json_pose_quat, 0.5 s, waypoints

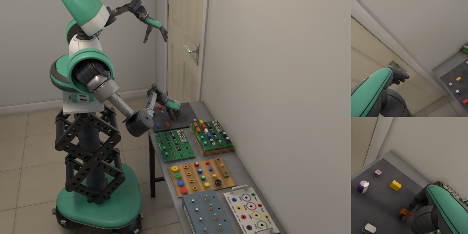R 454 -22 18, 6 0 -100, 100 -1 6, 1, tips 15 35 124, 16 58 125, 7 44 72, -10 40 63, -21 39 57. L 400 201 390, 0 0 -100, -100 0 0, 96, tips 15 12 123, 21 -106 124, 4 -106 125, -13 -107 122, -28 -104 102. Base. Camera 30 -1479 1119, 23 77 -59, 96 -27 2
{"right": {"position": [0.454, -0.022, 0.018], "rotation": [0.019, 0.711, 0.703, 0.022], "gripper": 0.001, "thumb": [0.015, 0.035, 0.124], "index": [0.016, 0.058, 0.125], "middle": [0.007, 0.044, 0.072], "ring": [-0.010, 0.040, 0.063], "little": [-0.021, 0.039, 0.057]}, "left": {"position": [0.400, 0.201, 0.390], "rotation": [0.000, 0.707, -0.707, -0.001], "gripper": 0.096, "thumb": [0.015, 0.012, 0.123], "index": [0.021, -0.106, 0.124], "middle": [0.004, -0.106, 0.125], "ring": [-0.013, -0.107, 0.122], "little": [-0.028, -0.104, 0.102]}, "base": [0.000, 0.000, 0.000]}

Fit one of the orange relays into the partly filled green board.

{"right": {"position": [0.434, -0.047, 0.044], "gripper": 0.000, "thumb": [0.016, 0.048, 0.120], "index": [0.018, 0.046, 0.121], "middle": [0.007, 0.044, 0.067], "ring": [-0.010, 0.040, 0.059], "little": [-0.021, 0.039, 0.054]}}
